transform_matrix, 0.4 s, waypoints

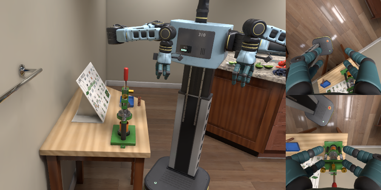R 329 -81 1107, 2 -4 -100, 86 52 0, 39, tips 19 -28 112, 19 28 112, -19 28 112, -19 -28 112. L 304 279 1167, -1 0 -100, 98 -18 -1, 54, tips 18 35 131, 19 -35 131, -19 -36 131, -19 35 131. Base. Camera 1310 325 1455, -82 -42 -39, -48 88 6
right matrix: -0.516 0.856 0.024 0.329 0.855 0.516 -0.039 -0.081 -0.046 0.000 -0.999 1.107; gripper: 0.039; thumb: 0.019 -0.028 0.112; index: 0.019 0.028 0.112; middle: -0.019 0.028 0.112; ring: -0.019 -0.028 0.112
left matrix: 0.182 0.983 -0.009 0.304 0.983 -0.182 0.003 0.279 0.001 -0.009 -1.000 1.167; gripper: 0.054; thumb: 0.018 0.035 0.131; index: 0.019 -0.035 0.131; middle: -0.019 -0.036 0.131; ring: -0.019 0.035 0.131
base: 0.000 0.000 0.000

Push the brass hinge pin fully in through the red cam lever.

right matrix: -0.517 0.856 0.020 0.327 0.855 0.517 -0.034 -0.077 -0.039 0.000 -0.999 1.111; gripper: 0.040
left matrix: 0.182 0.983 -0.009 0.303 0.983 -0.182 0.004 0.279 0.002 -0.010 -1.000 1.167; middle: -0.019 -0.035 0.131
